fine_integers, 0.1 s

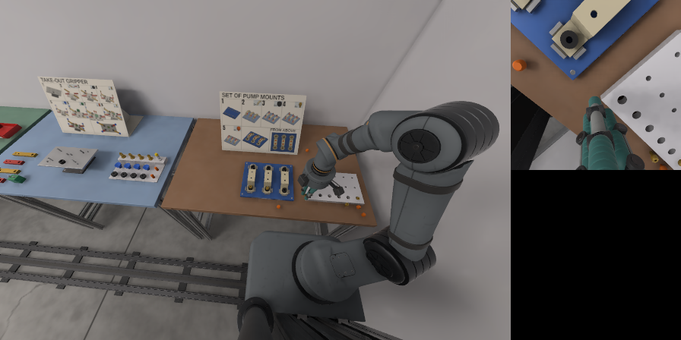R 351 -17 920, 0 -1 -100, 100 -1 0, 12. Base. Head 5 56. Camera 11 175 1587, 56 5 -83, 9 -100 0
35099,-1654,91998,22246,22112,-52,1233,0,0,0,857,9774

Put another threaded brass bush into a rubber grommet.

37108,3220,92194,22258,22137,100,0,1,-5,0,849,9774
